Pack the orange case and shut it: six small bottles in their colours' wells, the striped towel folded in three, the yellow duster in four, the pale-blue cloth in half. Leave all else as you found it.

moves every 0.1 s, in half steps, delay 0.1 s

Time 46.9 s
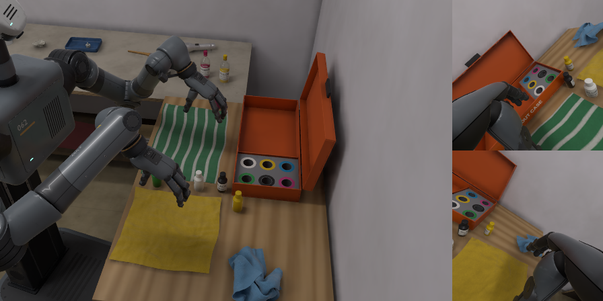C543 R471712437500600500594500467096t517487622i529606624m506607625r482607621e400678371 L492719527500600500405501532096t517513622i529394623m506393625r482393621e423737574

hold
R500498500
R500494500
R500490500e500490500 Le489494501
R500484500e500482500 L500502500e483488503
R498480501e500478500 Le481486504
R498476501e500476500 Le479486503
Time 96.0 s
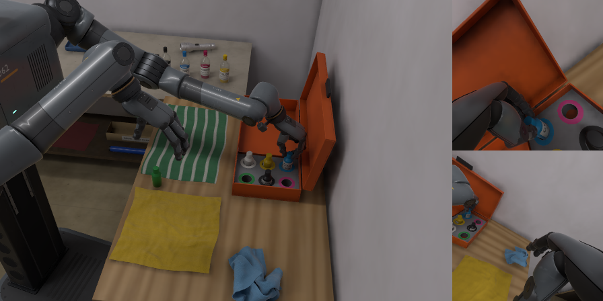C543 R471672437500600500594500467096t517487622i529606624m506607625r482607621e400638371 L562737500500600500401500512010t517468624i525440625m506442624r486457556e452684531

L500514500
L500510500
hold
hold
hold
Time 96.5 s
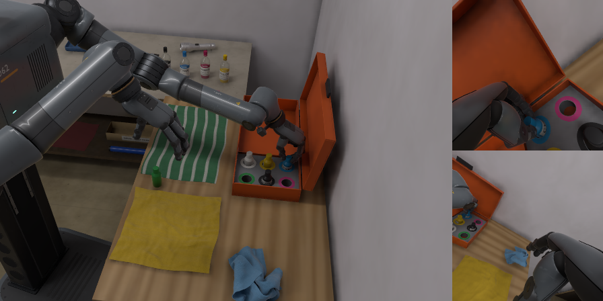C543 R471672437500600500594500467096t517487622i529606624m506607625r482607621e400638371 L562740500500600500401500512010t516468624i525440625m506442625r486457556e453684530

Lt502489497i499508497m500503498
Lt501496499i500503499m500501499
Lt500501500i500499500m500499500
Lt500501500i500499500m500499500
Lt500502500i500498500m500498500
Lt500502500i500498500m500497500
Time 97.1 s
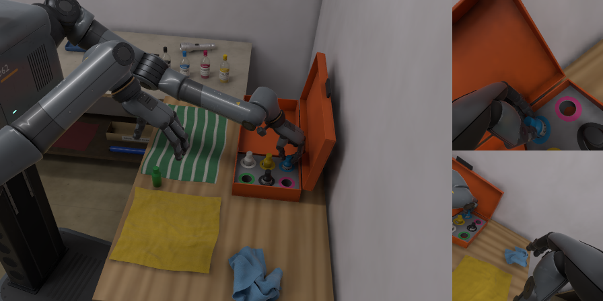C543 R471672437500600500594500467096t517487622i529606624m506607625r482607621e400638371 L562740500500600500401500512013t516469624i525439625m506441625r486457556e452684530

Lt500505500i501494500m500492500r500501502
Lt501510500i501490500m500488500r500501505
Lt501508500r500503506
Lr500502506
Lr500501505
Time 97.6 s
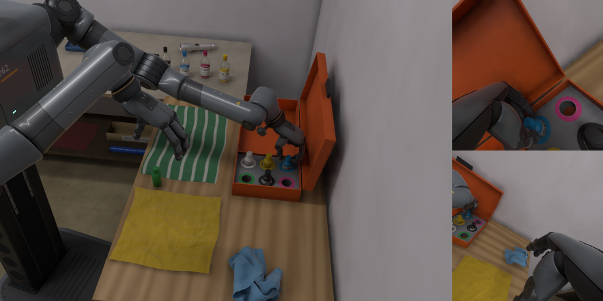C543 R471672437500600500594500467096t517487622i529606624m506607625r482607621e400638371 L562740500500600500401500512030t516477624i526431625m506431625r487458560e453684530

hold
Lr500500502
hold
Lr500500501
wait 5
L499490498
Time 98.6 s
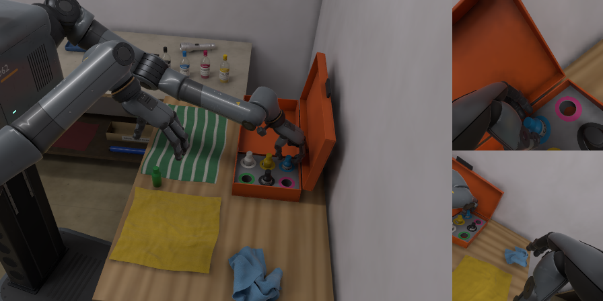C543 R471672437500600500594500467096t517487622i529606624m506607625r482607621e400638371 L562740500500600500401500512036t516480624i526427625m506427625r487460567e453684530

L499480498
L500468500
L496460500
L478460498
L458466494
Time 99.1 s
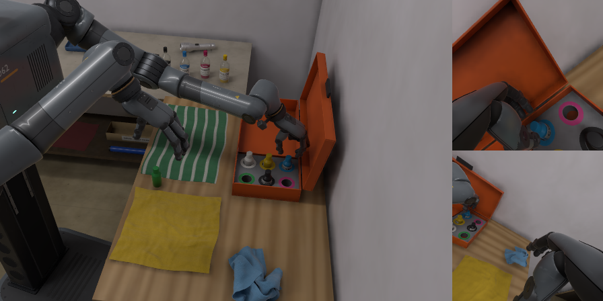C543 R471672437500600500594500467096t517487622i529606624m506607625r482607621e400638371 L561733500500600500401500511036t516480624i526427625m506427625r487460567e452685532

L435480491e460548543
L418492489
L410502487
L410502487
L410502487
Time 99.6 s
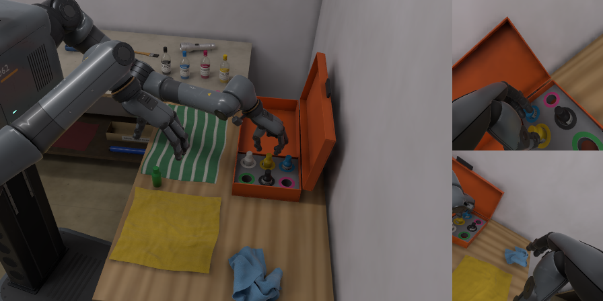C543 R471672437500600500594500467096t517487622i529606624m506607625r482607621e400638371 L541729497501600500401501511036t516480624i526427625m506427625r487460567e441698542

L410502484
L410502484
L410502487
L410500487501502502500
L410502487
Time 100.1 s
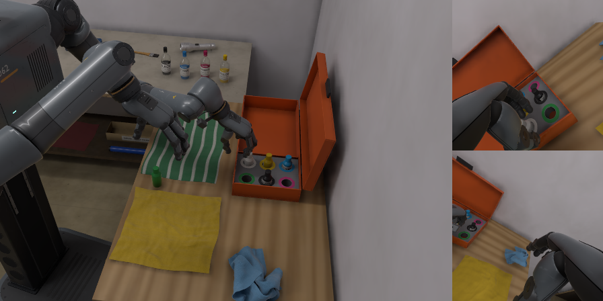C543 R471672437500600500594500467096t517487622i529606624m506607625r482607621e400638371 L517729494501600500401501511036t516480624i526427625m506427625r487460567e425708548

L411502486e445518517
L410502484e447516516
L410502487e445514513
L410502487e444512511
L411500486
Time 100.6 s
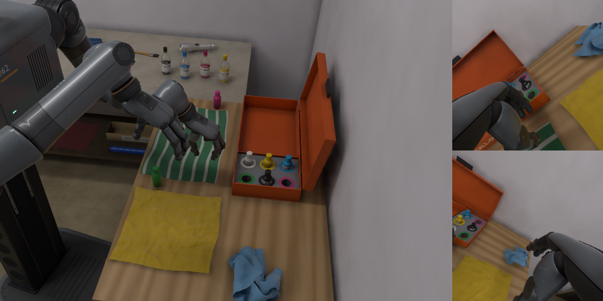C543 R471672437500600500594500467096t517487622i529606624m506607625r482607621e400638371 L493729491501600500401501511036t516480624i526427625m506427625r487460567e409713553

L411500486
L411502486
L410502487
L410504487
L417508487e453496518
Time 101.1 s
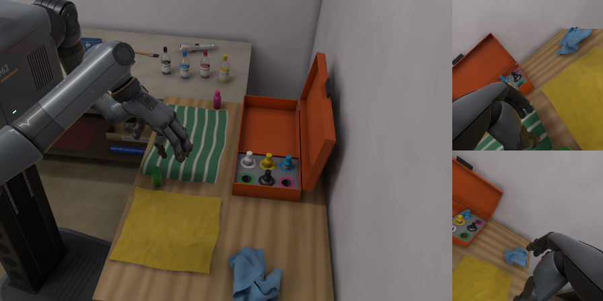C543 R471672437500600500594500467096t517487622i529606624m506607625r482607621e400638371 L468729487501600500401501511036t516480624i526427625m506427625r487460567e393715556

L442518491
L470526496
L490530499
L497530499
L498530501
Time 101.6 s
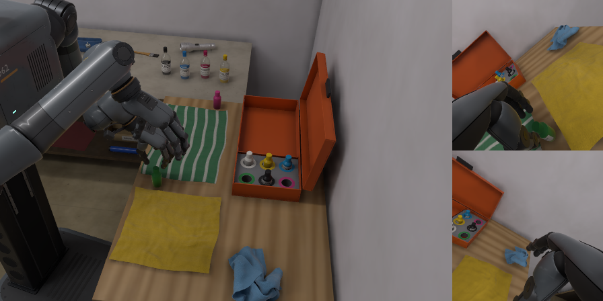C543 R471672437500600500594500467096t517487622i529606624m506607625r482607621e400638371 L458734486500600500401500511036t516480624i526427625m506427625r487460567e384714560

L498528501
L500522500
L500518500
hold
hold
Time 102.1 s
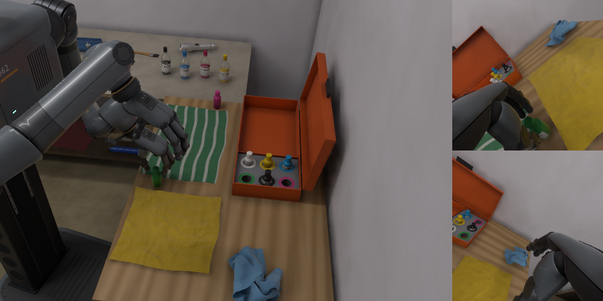C543 R471672437500600500594500467096t517487622i529606624m506607625r482607621e400638371 L457741486500600500401500511036t516480624i526427625m506427625r487460567e382713561

hold
Lt500494500i499507500m500505500
hold
Li499507499m500505500
Lt500495500i499508499m500505500
Lt500496500m500505500
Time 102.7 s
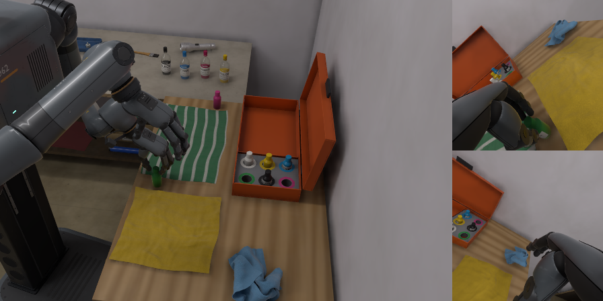C543 R471672437500600500594500467096t517487622i529606624m506607625r482607621e400638371 L458741486500600500401500511024t517474624i525435625m506433625r487460567e382713561

Lt500496500m500505500
Lt500495500i500504500m500505500
Lt500499500i500499500m500505500
Lm500505500
Lm500506500
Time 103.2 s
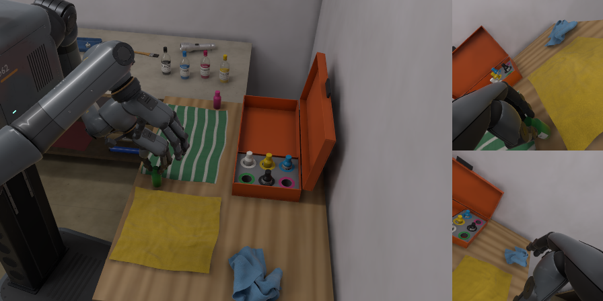C543 R471672437500600500594500467096t517487622i529606624m506607625r482607621e400638371 L458741486500600500401500511014t516470624i525439625m506440625r487460567e382713561

Lt501497500i500501500m500501500
Lt501492498i500503499m500501498r500500499
Lt501489497i500504499m500502498r500500497
Lm500504498
Li500505499m500505498r500500497
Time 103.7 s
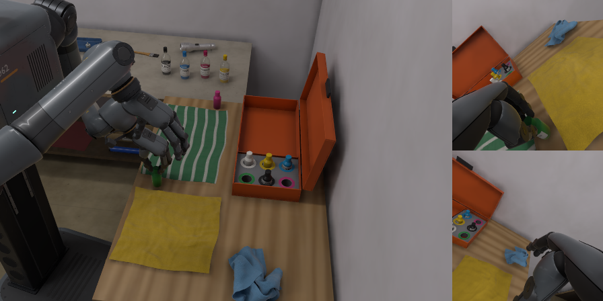C543 R471672437500600500594500467096t517487622i529606624m506607625r482607621e400638371 L458741486500600500401500511011t517468623i525439625m506442625r487460565e382713561

Lr500500497
Lt500492498r500500497
Lr500500497
hold
Lm500504498r500499497
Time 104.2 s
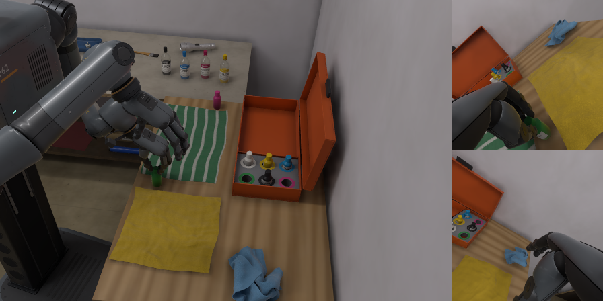C543 R471672437500600500594500467096t517487622i529606624m506607625r482607621e400638371 L458741486500600500401500511011t516468623i525440625m506442624r487460560e382713561

hold
hold
Lr500499499
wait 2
L500488500r500499499
L500476500
